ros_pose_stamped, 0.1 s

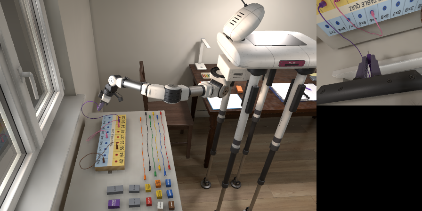R 975 -25 1010, 51 -1 -86, 3 100 0, 10. Base. Camera 735 1275 1907, -8 -82 -56, -100 8 2
pose: {position: {x: 0.9749, y: -0.0246, z: 1.0103}, orientation: {x: 0.014, y: 0.965, z: -0.002, w: 0.262}}
gripper: {position: 0.0105}
base: {forward: 0.0000, left: 0.0000, turn_left: 0.000}

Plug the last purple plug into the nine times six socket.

pose: {position: {x: 0.9640, y: -0.0309, z: 0.9400}, orientation: {x: 0.009, y: 0.950, z: -0.004, w: 0.313}}
gripper: {position: 0.0005}
